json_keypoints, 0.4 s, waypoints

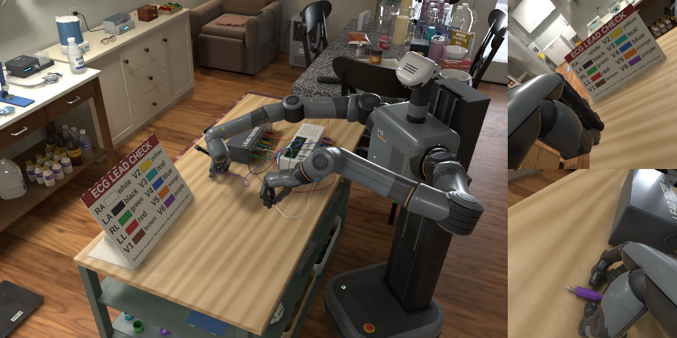R 654 -448 -1, 28 -15 -95, -69 -72 -9, 11, tips 18 27 108, 26 65 109, 6 44 74, -13 40 66. L 613 141 293, 17 -11 -98, -84 51 -20, 0, tips 14 -40 121, 24 -49 124, 6 -51 125, -13 -51 121. Base. Camera 992 1119 1129, -26 -78 -57, -95 31 0
{"right": {"points": [620.5, -430.1, 112.6, 665.1, -436.5, 0.3, 643.9, -458.8, -2.6], "thumb": [17.6, 27.1, 107.9], "index": [25.6, 65.4, 108.6], "middle": [5.6, 43.6, 74.4], "ring": [-13.1, 40.1, 66.5]}, "left": {"points": [592.6, 153.3, 410.4, 604.5, 145.8, 290.8, 621.2, 135.6, 294.7], "thumb": [14.2, -40.5, 120.7], "index": [23.7, -49.3, 124.5], "middle": [5.6, -51.1, 124.6], "ring": [-12.9, -51.2, 121.2]}, "base": [0.0, 0.0, 0.000]}

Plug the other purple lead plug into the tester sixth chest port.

{"right": {"points": [620.5, -429.3, 113.1, 663.0, -437.8, 0.6, 646.2, -455.5, -1.8], "thumb": [17.6, 31.1, 107.9], "index": [25.7, 60.5, 108.7], "middle": [5.6, 43.9, 73.7], "ring": [-13.3, 40.2, 65.6]}, "left": {"points": [592.8, 153.3, 410.4, 604.6, 145.8, 290.8, 621.3, 135.6, 294.7], "thumb": [14.6, -41.1, 120.6], "index": [23.7, -52.6, 124.5], "middle": [5.6, -51.2, 124.5], "ring": [-12.6, -51.3, 121.2]}, "base": [0.0, 0.0, -0.001]}
